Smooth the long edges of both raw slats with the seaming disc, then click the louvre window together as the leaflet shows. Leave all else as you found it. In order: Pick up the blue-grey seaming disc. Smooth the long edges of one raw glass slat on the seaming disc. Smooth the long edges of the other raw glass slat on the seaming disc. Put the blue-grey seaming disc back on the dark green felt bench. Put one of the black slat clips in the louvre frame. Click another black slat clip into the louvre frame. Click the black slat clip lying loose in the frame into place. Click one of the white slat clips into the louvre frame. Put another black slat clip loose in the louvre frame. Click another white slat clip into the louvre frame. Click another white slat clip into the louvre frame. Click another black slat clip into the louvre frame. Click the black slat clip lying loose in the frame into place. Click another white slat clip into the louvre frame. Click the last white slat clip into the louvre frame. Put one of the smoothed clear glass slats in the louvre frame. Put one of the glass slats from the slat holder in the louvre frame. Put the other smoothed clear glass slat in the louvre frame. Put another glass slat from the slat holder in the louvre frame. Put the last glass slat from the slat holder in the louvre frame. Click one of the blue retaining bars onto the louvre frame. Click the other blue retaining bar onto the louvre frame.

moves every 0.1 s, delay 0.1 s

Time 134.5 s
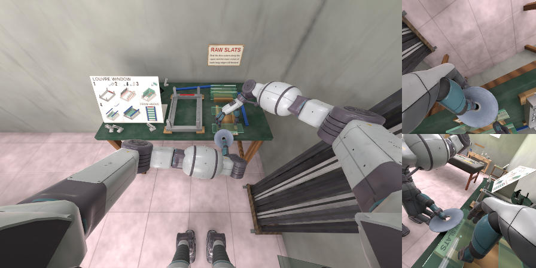C554 R539670390500598480401497486086t521505653i534611654m509611654e612585317 L537685362495507600491401506001t522461654i531438653m509441651e432623308 E500554

L501507505e501497503
L461508505t496461485m499505497e461492504
Rm498504501 L440508505e442490503
L436508505m500508495
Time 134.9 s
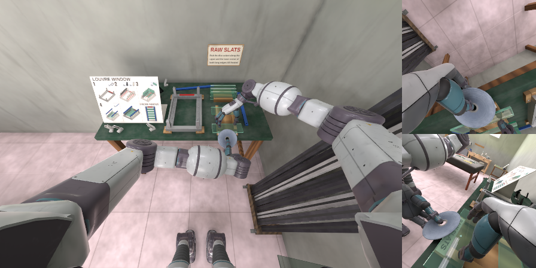C554 R539671390500598480401497486086t521506654i534611654m509612655e612585317 L532685362496507600491401507001t511459653i531439653m509438653e430622309 E500554

Rt504499500 L436508505t512464487m499510494
Rm498503502 L454507505
L497507506t518465488
L538507506
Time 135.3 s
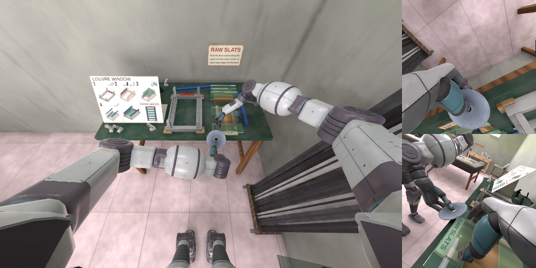C554 R540671390500598480401497486086t521504653i534611654m509611654e613585317 L517685362498508600491401507000t508459652i532439653m509437653e415620307 E500554

L559507507
Rm498505502 L562507507e563507505
Rt504500501m498505502 L562507507e563504504
Rm498505502 L543507506t504462485m499507496
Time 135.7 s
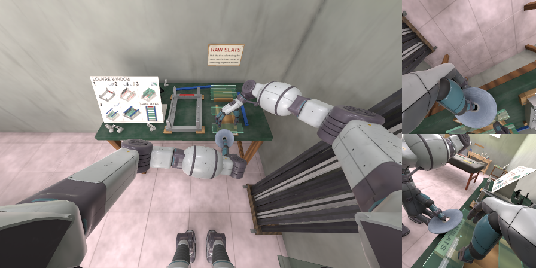C554 R539671390500598480401497486086t521505653i534611654m509611654e612585317 L539685363495506600491401506002t525462655i531438654m509441651e438624309 E500554

L502507505t497461485m499505497
Rm498506502 L461508505
L440508505t497461485
L436507505
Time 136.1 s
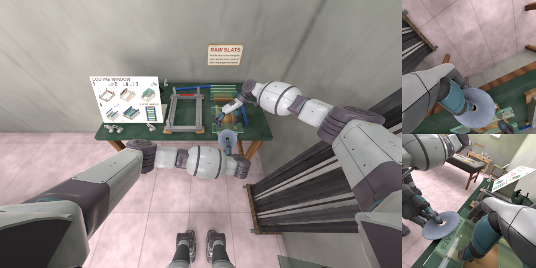C554 R539671390500598480401497486086t521506654i534611654m509612654e612585317 L532685362496507600491401507001t510459653i531439653m508438652e430623308 E500554

Rt504497500 L436507505t512464487m499510495e441487498
L454507505
L497507507t519466489m499512494
L538507506
